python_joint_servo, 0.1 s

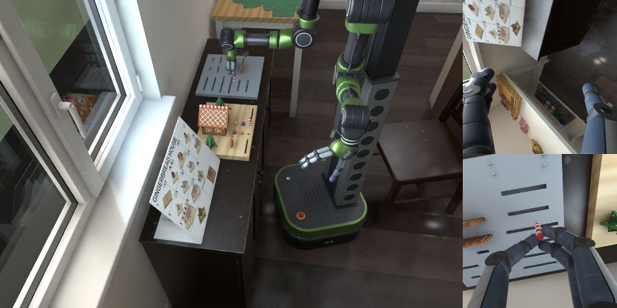R joints 18 -1 91 -35 -92 -86, 417 -384 918, 4 8 -100, 38 92 9, 0, tips 0 -9 145, 12 10 146, -12 4 145. L joints 71 -24 137 0 -105 -71, 250 448 1091, 68 10 -73, -74 8 -67, 126, tips 0 75 145, 12 -74 147, -12 -74 147. Torso joints 819. Base. Camera 631 1220 2161, -7 -65 -76, -98 17 -5
right.servo_j([0.313, -0.021, 1.590, -0.611, -1.610, -1.499])
right.gripper.move(0.000)
right.move_thumb(0.000, -0.009, 0.145)
right.move_index(0.012, 0.010, 0.146)
right.move_middle(-0.012, 0.004, 0.145)
left.servo_j([1.235, -0.419, 2.390, 0.000, -1.834, -1.235])
left.gripper.move(0.126)
left.move_thumb(0.000, 0.075, 0.145)
left.move_index(0.012, -0.074, 0.147)
left.move_middle(-0.012, -0.074, 0.147)
torso.move(0.819)
base.move(0.000, 0.000, 0.000)

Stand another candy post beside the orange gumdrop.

right.servo_j([0.116, -0.067, 1.638, -0.596, -1.689, -1.398])
right.move_thumb(0.000, -0.004, 0.143)
right.move_index(0.012, 0.004, 0.144)
